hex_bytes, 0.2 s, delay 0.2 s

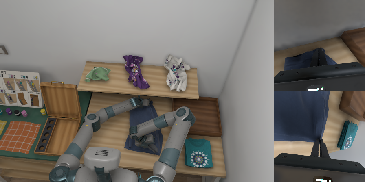R 109 1595 806, 54 84 -5, 84 -54 -5, 6. L 72 1592 1244, 43 67 61, 90 -25 -37, 3. Base. Camera 1637, -1 76 64, 100 1 0

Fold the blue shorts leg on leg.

7EA7E18348D38077F8F467DE7F682E800800800FFF800800800
